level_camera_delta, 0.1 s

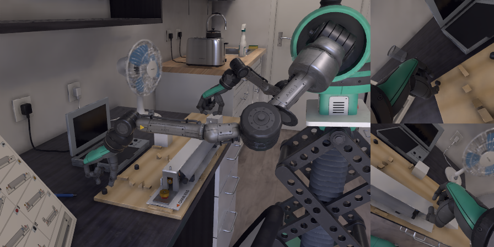R 101 388 1210, 1 100 -1, -94 1 34, 9, tips 17 30 107, 18 65 108, 6 43 74, -10 40 66, -22 39 59. L -236 460 814, 1 100 0, 94 -1 -35, 15, tips 15 -26 124, 15 -68 125, 7 -43 75, -9 -40 66, -21 -39 60. Base. Camera 511, 0 33 94, 100 0 0

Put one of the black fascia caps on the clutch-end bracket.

R500500500500500500499t500500501i499499500m500500500r500500500l501500500 L500503499500500500501t500501500i500500500m500500500r500500500l500500500 B500500500
